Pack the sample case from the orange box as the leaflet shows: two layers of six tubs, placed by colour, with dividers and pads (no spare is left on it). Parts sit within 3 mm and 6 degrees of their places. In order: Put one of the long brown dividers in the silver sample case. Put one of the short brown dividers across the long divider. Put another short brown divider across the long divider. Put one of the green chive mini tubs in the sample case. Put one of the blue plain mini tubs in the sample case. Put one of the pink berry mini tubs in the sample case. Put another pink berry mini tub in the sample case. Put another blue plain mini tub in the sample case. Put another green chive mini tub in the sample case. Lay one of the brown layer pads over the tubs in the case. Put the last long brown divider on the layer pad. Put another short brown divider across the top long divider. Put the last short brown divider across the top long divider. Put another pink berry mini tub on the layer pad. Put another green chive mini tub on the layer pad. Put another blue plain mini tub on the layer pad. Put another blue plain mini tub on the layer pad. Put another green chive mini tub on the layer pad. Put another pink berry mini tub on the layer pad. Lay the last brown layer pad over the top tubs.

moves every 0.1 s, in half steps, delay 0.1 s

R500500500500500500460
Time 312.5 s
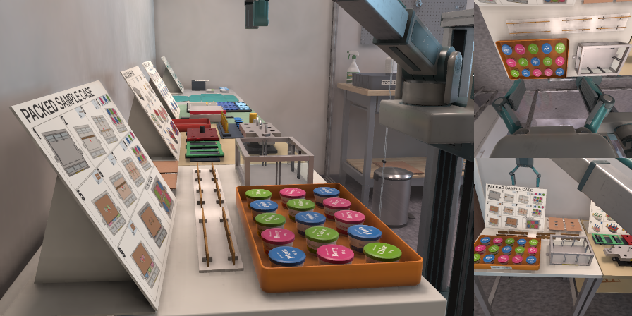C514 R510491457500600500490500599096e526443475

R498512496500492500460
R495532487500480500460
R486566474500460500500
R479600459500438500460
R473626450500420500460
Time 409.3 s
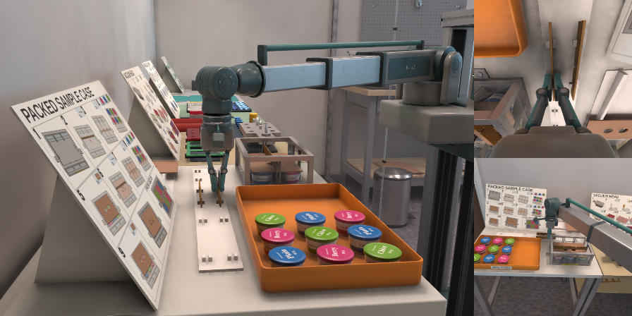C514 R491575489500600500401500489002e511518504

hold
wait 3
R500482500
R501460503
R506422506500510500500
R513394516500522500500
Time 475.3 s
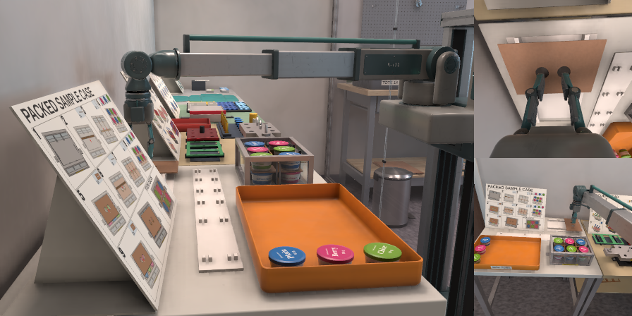C514 R439568533501600500600499510031e462511541

hold
hold
R500514500
R501526498
R501528498
R501520498
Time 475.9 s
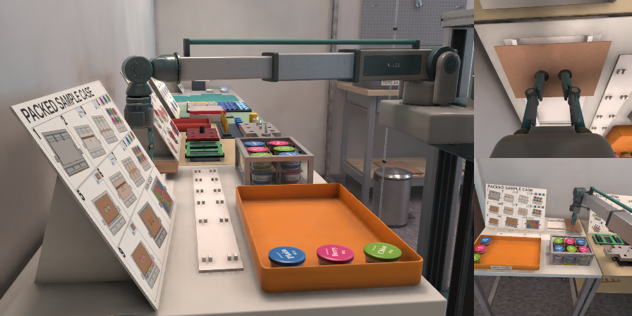C514 R439571533500600500600500510031e463514542

hold
hold
R500500500500500500481
hold
hold
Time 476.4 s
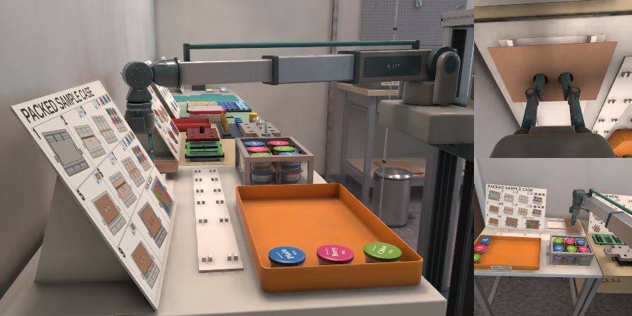C514 R439574533500600500600500510030e463516542

hold
hold
hold
R500500500500500500494
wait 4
R500482500
R503462499500498500500
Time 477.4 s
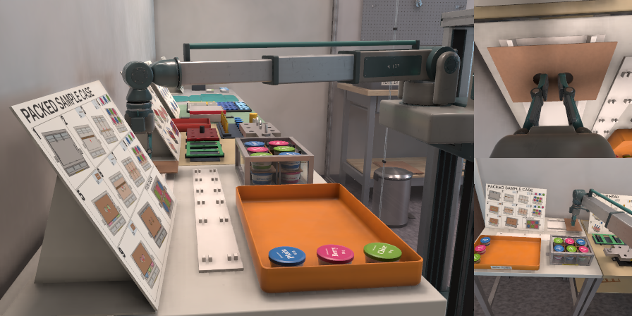C514 R440574533500600500600500510017e463516542

R518430498500488500500
R539410495500476500500
R576414491500458500500
R605432487500442500500
R628458482500432500500
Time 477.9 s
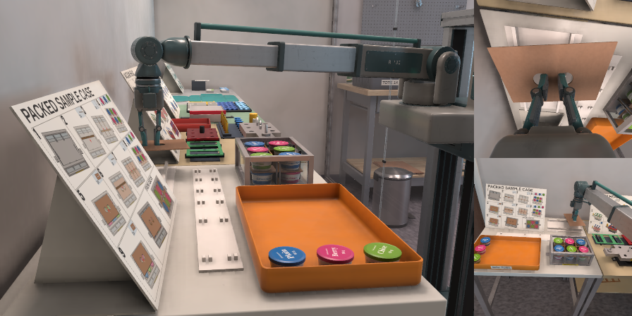C514 R449557532500600500596500528017e469503541

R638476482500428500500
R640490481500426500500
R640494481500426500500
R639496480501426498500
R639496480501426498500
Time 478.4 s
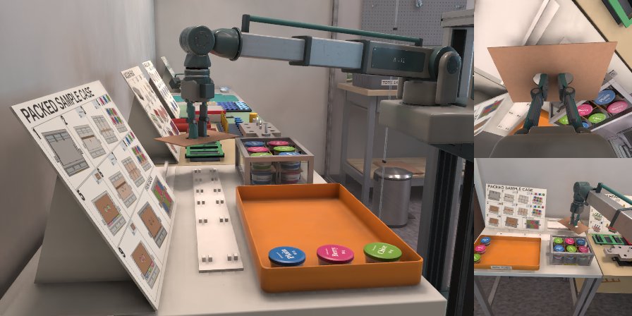C514 R480553527499600500565501576017e500498539

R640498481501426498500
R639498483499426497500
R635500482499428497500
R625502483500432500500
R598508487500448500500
